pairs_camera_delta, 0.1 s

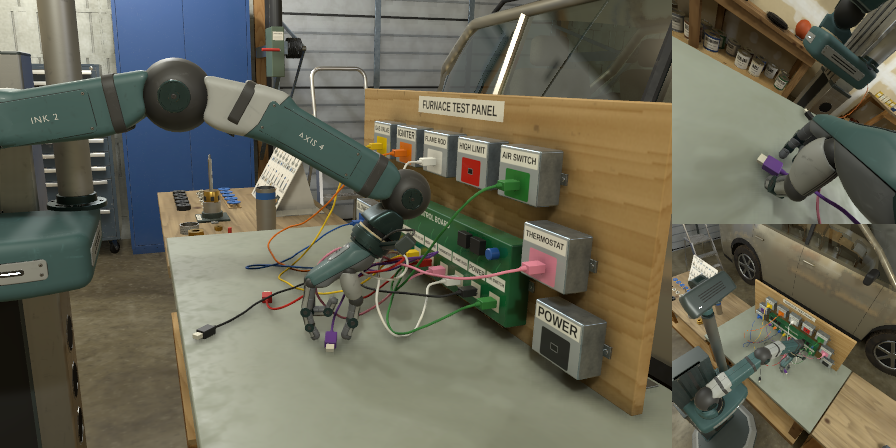R -8 163 889, 0 99 11, -100 0 0, 18, tips 15 24 124, 15 70 125, 7 44 75. Base. Camera 395, 0 -97 -24

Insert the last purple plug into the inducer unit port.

position x=+0 y=+4 z=+1 rotation rx=+0.5 ry=-0.4 rz=-0.5 grip=-1 thumb thumb_x=+0 thumb_y=+0 thumb_z=+0 index index_x=+0 index_y=+0 index_z=+0 middle middle_x=+0 middle_y=+0 middle_z=+0 | base forward=+0 left=+0 turn_left=+0.0
